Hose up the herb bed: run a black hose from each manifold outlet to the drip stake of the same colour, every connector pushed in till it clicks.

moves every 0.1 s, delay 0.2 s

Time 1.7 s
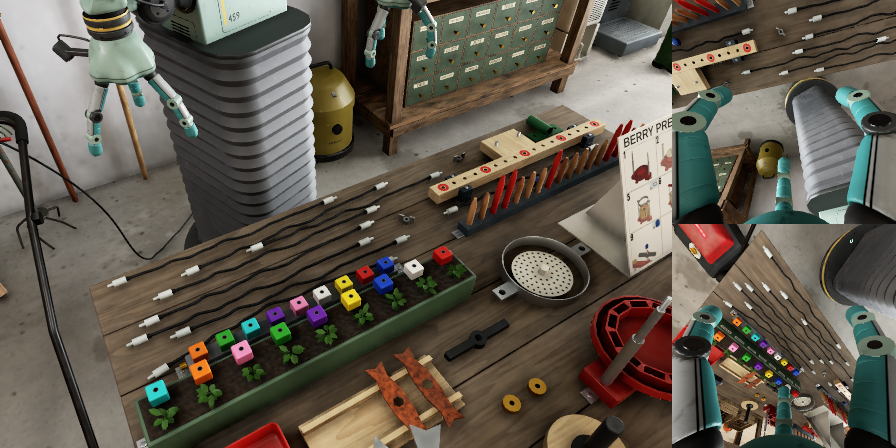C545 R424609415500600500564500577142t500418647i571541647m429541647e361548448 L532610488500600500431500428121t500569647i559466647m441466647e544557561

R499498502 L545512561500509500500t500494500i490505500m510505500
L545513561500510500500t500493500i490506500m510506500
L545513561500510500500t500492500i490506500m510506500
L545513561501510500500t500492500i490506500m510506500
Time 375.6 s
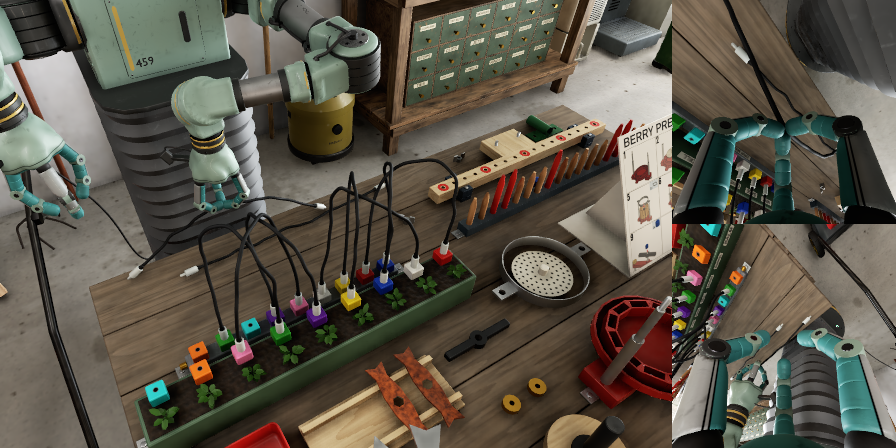C545 R398627388517599501433511573036t500473647i523513646m477513647e319579392 L443666431500600500462500593002t500511633i506495631m493494633e509599456

R501499501500491501500 L509440485499495504500
R500499502500486502500 L511441484498492506500
R501498502500483502500 L512441482496490508500
R502499503500483502500 L513441482496489509500
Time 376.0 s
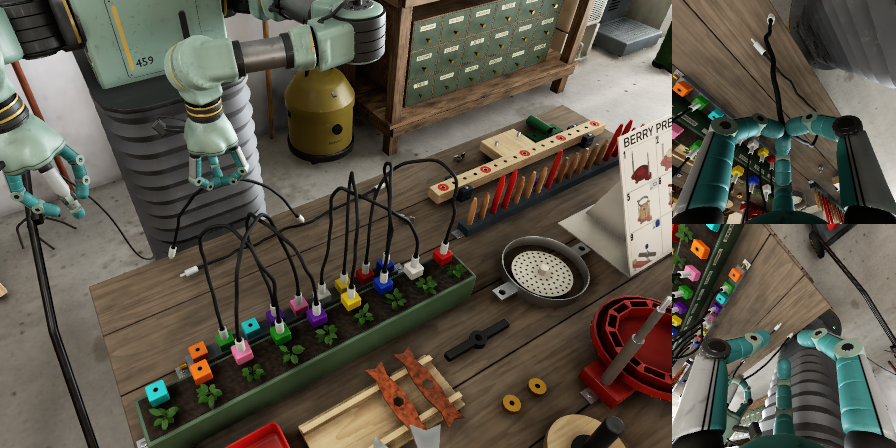C545 R399627388516599503428510568036t500473647i523513646m477513647e320579391 L446645426498600499460500592002t500511633i506495631m493494633e511584458

R504500503500484502500 L513441482496489509500
R506502504500487501500 L513443482496489509500
R507503505500489501500 L512446483496489509500
R508504506500490501500 L509457487496491507500
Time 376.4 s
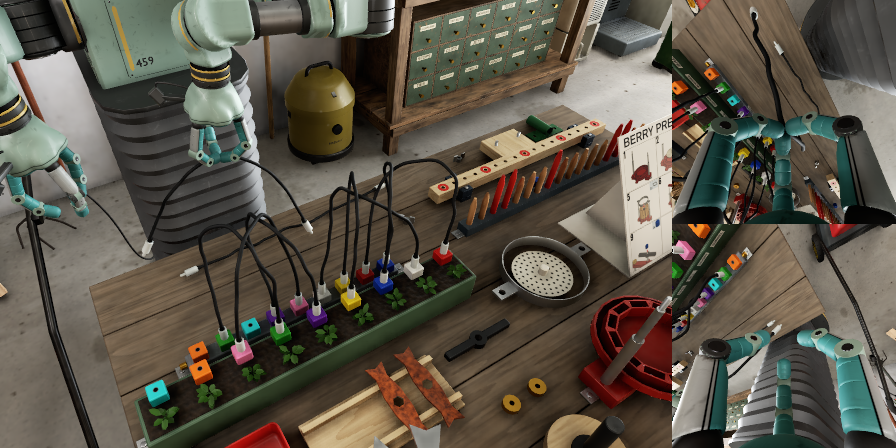C545 R399627388513599505417508554036t500473647i523513646m477513647e322578390 L450627420489599495450499586002t500511633i506495631m493494633e514576463

R508504506500491501500 L506470491498494505500
R508503506500492501500 L503483496
R506502505500494501500
R504500504500496500500
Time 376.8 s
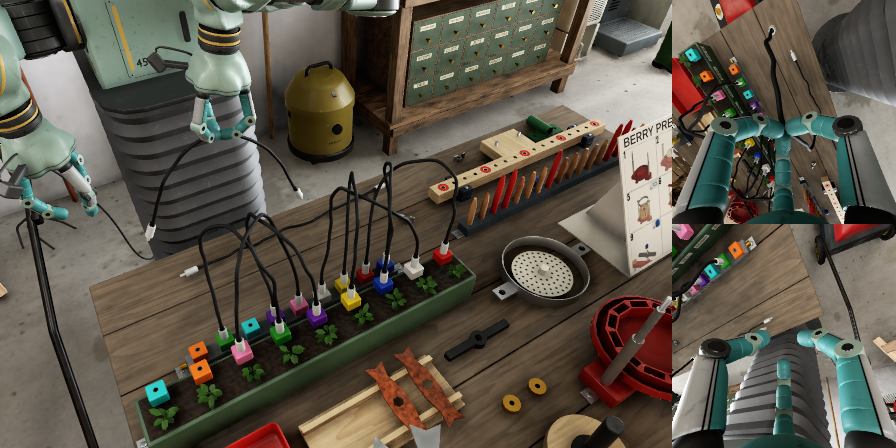C545 R401629390511599507411507545036t500473647i523513646m477513647e325578389 L452614415482598490442498582002t500511633i506495631m493494633e515571465

hold
L500499502499500500500
hold
hold
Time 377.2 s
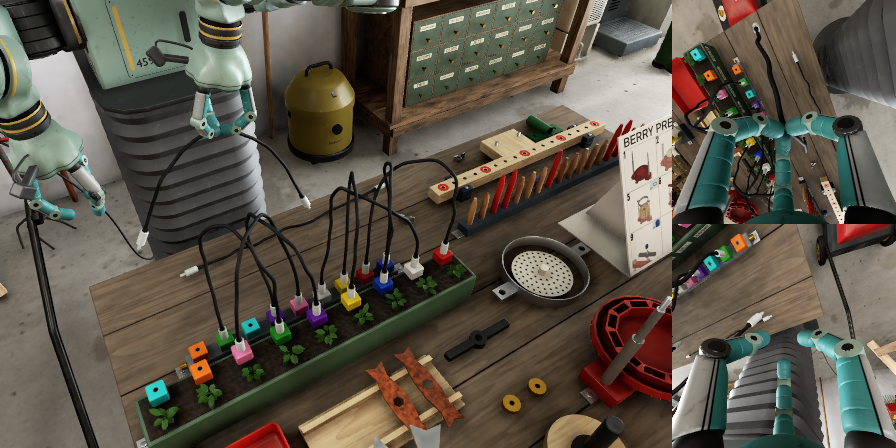C545 R402629390511599507409507541036t500473647i523513646m477513647e326578389 L453613415482598490442497581002t500511633i506495631m493494633e515571465

R500499501
hold
hold
hold
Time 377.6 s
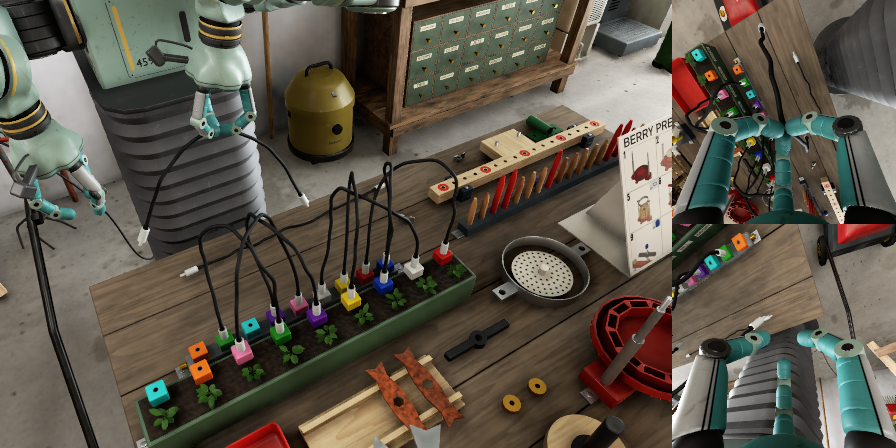C545 R402629391511599507409507541036t500473647i523513646m477513647e326578389 L453613415482598489442498581002t500511633i506495631m493494633e515571465

hold
hold
hold
hold
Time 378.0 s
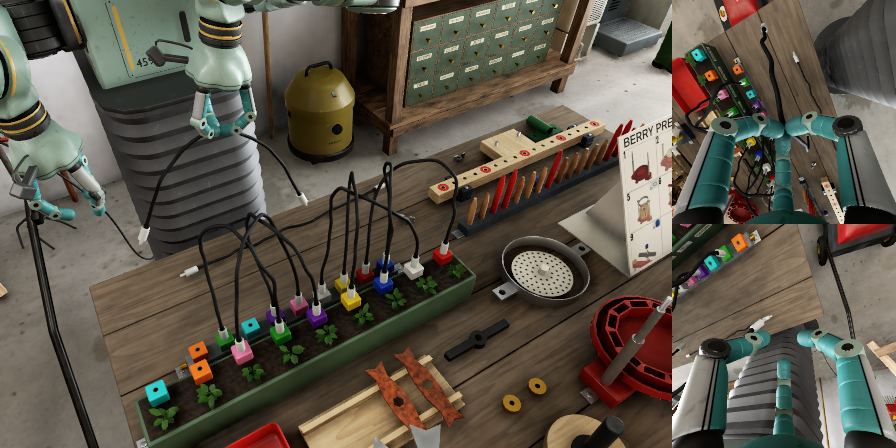C545 R402629390511599507409507541036t500473647i523513646m477513647e326578389 L453613415482598489442498581002t500511633i506495631m493494633e515571465

hold
hold
R507501505499502502500
R515503509498504503500e522496493
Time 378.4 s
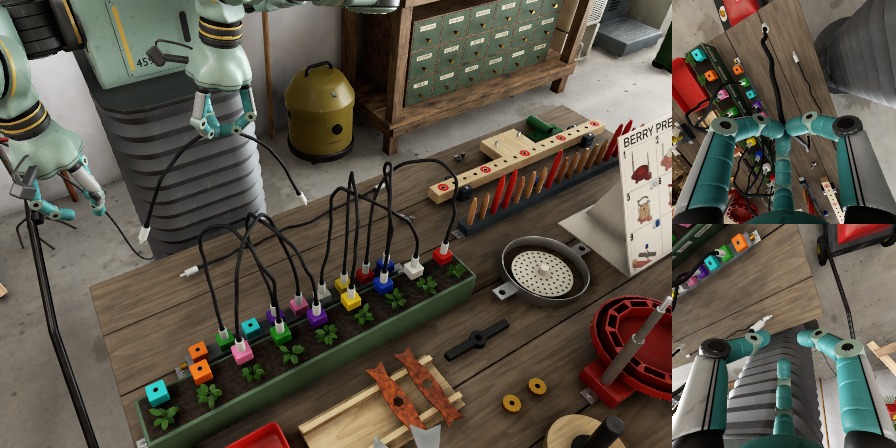C545 R402629390511599507409507541036t500473647i523513646m477513647e326578389 L453613415482598489442498581002t500511633i506495631m493494633e515571465

R529508515497508505500e539495488
R539512518495511507500e554494486
R541518519495511507500
R536521517496509506500
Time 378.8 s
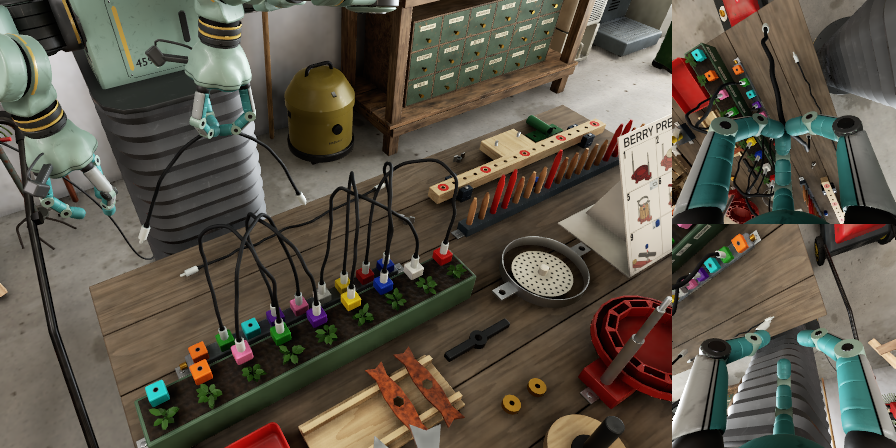C545 R409631393507600504412504547036t500473647i523513646m477513647e335577386 L452613415482598489442498581002t500511633i506495631m493494633e515571466

R524521512497506503500
R513517508
R504511505
R501505503
